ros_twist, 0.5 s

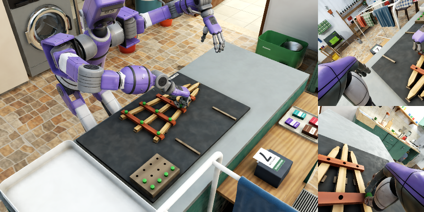R 530 101 52, 2 6 -100, 49 87 7, 5, tips 15 37 124, 24 57 125, 6 57 124, -10 43 56. L 471 387 230, 0 0 -100, -97 25 0, 96, tips 15 12 123, 21 -106 124, 4 -106 125, -13 -107 122. Base. Camera 1214 -783 1007, -52 55 -65, 73 68 0

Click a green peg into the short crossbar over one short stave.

right_twist: {linear: {x: 0.001, y: 0.001, z: 0.008}, angular: {x: 0.00, y: 0.00, z: 0.00}}
right_gripper: {position: 0.000}
right_thumb: {thumb_x: -0.004, thumb_y: -0.032, thumb_z: 0.012}
right_index: {index_x: 0.004, index_y: 0.018, index_z: 0.007}
right_middle: {middle_x: 0.001, middle_y: 0.014, middle_z: 0.006}
right_ring: {ring_x: 0.000, ring_y: 0.000, ring_z: 0.000}
left_twist: {linear: {x: 0.000, y: 0.000, z: 0.000}, angular: {x: 0.00, y: 0.00, z: 0.00}}
left_gripper: {position: 0.096}
left_thumb: {thumb_x: 0.000, thumb_y: 0.000, thumb_z: 0.000}
left_index: {index_x: 0.000, index_y: 0.000, index_z: 0.000}
left_middle: {middle_x: 0.000, middle_y: 0.000, middle_z: 0.000}
left_ring: {ring_x: 0.000, ring_y: 0.000, ring_z: 0.000}
cmd_vel: {linear: {x: 0.000, y: 0.000}, angular: {z: 0.000}}
